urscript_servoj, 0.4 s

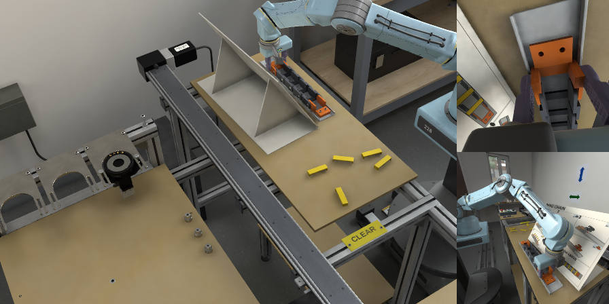R joints 42 67 -35 63 17 72 -7, 422 -556 30, 1 1 -100, -100 1 -1, 50. Torso joints 521. Base. Camera 1260 767 1272, -30 -62 -73, -86 50 -7
servoj([0.7270, 1.1625, -0.6100, 1.0944, 0.3044, 1.2579, -0.1170])
rq_move(77)
set_torso([0.521])
set_base([0.000, 0.000, 0.0000])

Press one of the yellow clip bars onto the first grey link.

servoj([0.7269, 1.1620, -0.6093, 1.0965, 0.3060, 1.2550, -0.1173])
rq_move(41)
